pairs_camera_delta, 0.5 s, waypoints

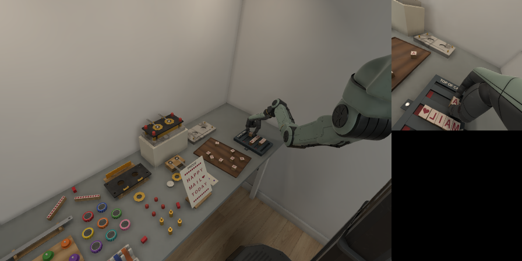R 383 14 1439, -11 90 43, -70 -38 61, 8, tips 20 38 149, 21 76 150, 9 54 76, -14 52 67. Base. Camera 931, 5 -79 -62

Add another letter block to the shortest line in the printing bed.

position x=-2 y=+5 z=+5 rotation rx=+1.5 ry=-0.4 rz=+1.0 grip=-8 thumb thumb_x=+2 thumb_y=+13 thumb_z=-3 index index_x=+2 index_y=-12 index_z=-3 middle middle_x=+0 middle_y=-1 middle_z=+1 ring ring_x=+0 ring_y=+0 ring_z=+0
